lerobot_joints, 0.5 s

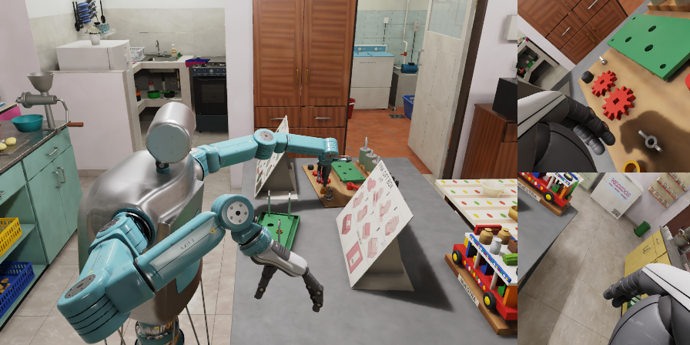R joints 129 70 -90 112 85 -84 43, 493 -330 283, 0 0 -100, 100 0 0, 96, tips 15 -12 123, 21 106 124, 4 106 125. L joints 105 54 -120 36 75 -80 95, 501 697 69, -1 0 -100, 33 -94 0, 34, tips 15 -22 124, 24 -71 125, 6 -72 125. Torso joints 264. Base. Camera 582 -984 854, -20 89 -41, 98 22 -1
{"right_j1.pos": 128.5, "right_j2.pos": 69.6, "right_j3.pos": -89.7, "right_j4.pos": 112.4, "right_j5.pos": 84.7, "right_j6.pos": -84.4, "right_j7.pos": 43.1, "right_grip.pos": 100, "right_thumb_x.pos": 15.1, "right_thumb_y.pos": -12.1, "right_thumb_z.pos": 123.1, "right_index_x.pos": 21.2, "right_index_y.pos": 105.7, "right_index_z.pos": 124.2, "right_middle_x.pos": 4.1, "right_middle_y.pos": 106.4, "right_middle_z.pos": 125.3, "left_j1.pos": 105.3, "left_j2.pos": 53.8, "left_j3.pos": -120.1, "left_j4.pos": 35.8, "left_j5.pos": 75.2, "left_j6.pos": -80.0, "left_j7.pos": 95.1, "left_grip.pos": 35, "left_thumb_x.pos": 15.3, "left_thumb_y.pos": -22.4, "left_thumb_z.pos": 124.3, "left_index_x.pos": 23.7, "left_index_y.pos": -71.2, "left_index_z.pos": 125.2, "left_middle_x.pos": 6.1, "left_middle_y.pos": -71.6, "left_middle_z.pos": 124.8, "t1.pos": 264.2, "forward.pos": 0.0, "left.pos": 0.0, "turn_left.pos": 0.0}

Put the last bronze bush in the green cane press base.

{"right_j1.pos": 128.6, "right_j2.pos": 69.6, "right_j3.pos": -89.7, "right_j4.pos": 112.4, "right_j5.pos": 84.7, "right_j6.pos": -84.4, "right_j7.pos": 43.1, "right_grip.pos": 100, "right_thumb_x.pos": 15.0, "right_thumb_y.pos": -12.0, "right_thumb_z.pos": 123.1, "right_index_x.pos": 21.2, "right_index_y.pos": 105.6, "right_index_z.pos": 124.3, "right_middle_x.pos": 4.0, "right_middle_y.pos": 106.3, "right_middle_z.pos": 125.3, "left_j1.pos": 100.9, "left_j2.pos": 52.9, "left_j3.pos": -118.8, "left_j4.pos": 34.1, "left_j5.pos": 75.9, "left_j6.pos": -77.0, "left_j7.pos": 96.9, "left_grip.pos": 36, "left_thumb_x.pos": 15.4, "left_thumb_y.pos": -21.7, "left_thumb_z.pos": 124.8, "left_index_x.pos": 23.6, "left_index_y.pos": -70.6, "left_index_z.pos": 125.2, "left_middle_x.pos": 5.9, "left_middle_y.pos": -70.9, "left_middle_z.pos": 125.0, "t1.pos": 264.1, "forward.pos": 0.0, "left.pos": 0.2, "turn_left.pos": 0.0}
